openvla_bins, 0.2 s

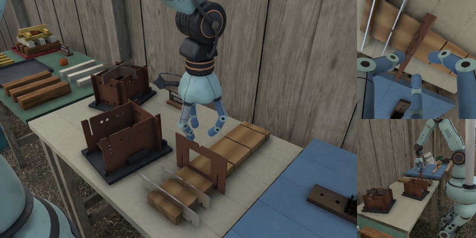R 49 25 662, 3 84 54, 69 -41 60, 41, tips 0 -28 147, 24 14 147, -24 14 146. Base. Camera 543, -3 -84 -54

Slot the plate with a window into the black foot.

132 134 126 128 128 128 73 128 128 128 128 128 128 128 128 128 128 128 128
